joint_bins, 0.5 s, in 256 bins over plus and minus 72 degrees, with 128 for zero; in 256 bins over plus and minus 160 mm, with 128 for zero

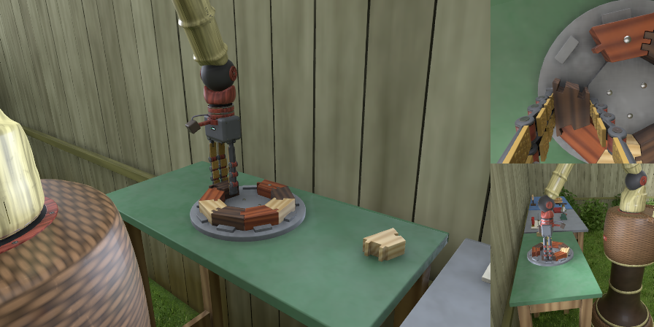R joints -20 33 33 83 0 31 29, 593 200 50, 0 0 -100, -17 -99 0, 46. Torso joints 310. Base. Camera -9 -478 416, 67 67 -33, 70 -72 -5

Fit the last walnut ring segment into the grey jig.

128 129 128 128 128 127 128 73 128 128 128 128
